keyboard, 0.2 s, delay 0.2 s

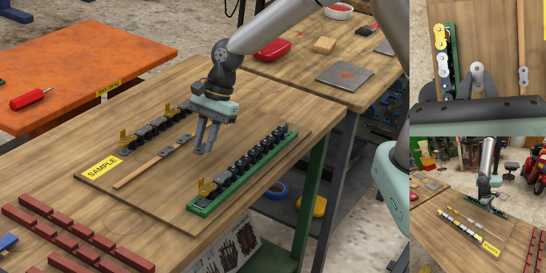R 58 786 1261, -18 95 -26, -83 -1 55, 20. Camera 887, 4 52 85, 100 -8 0

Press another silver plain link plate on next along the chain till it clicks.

> d28 f9 s4 x20
